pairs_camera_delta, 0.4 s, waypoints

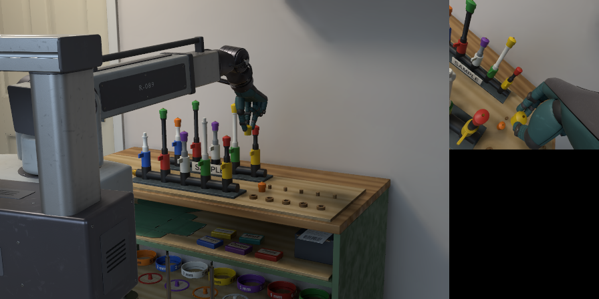R 67 -69 1729, 2 97 22, 49 -20 85, 16, tips 15 31 121, 24 62 123, 7 63 122, -8 29 64, -17 31 56. Base. Camera 1384, -1 -97 -23

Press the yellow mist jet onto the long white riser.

position x=-84 y=-50 z=+19 rotation rx=+0.1 ry=+0.2 rz=+0.2 grip=-14 thumb thumb_x=+4 thumb_y=+31 thumb_z=-15 index index_x=-3 index_y=-16 index_z=-5 middle middle_x=-1 middle_y=-16 middle_z=-8 ring ring_x=+0 ring_y=+0 ring_z=-1 little little_x=+1 little_y=+0 little_z=+1 | base forward=+1 left=+0 turn_left=+0.0
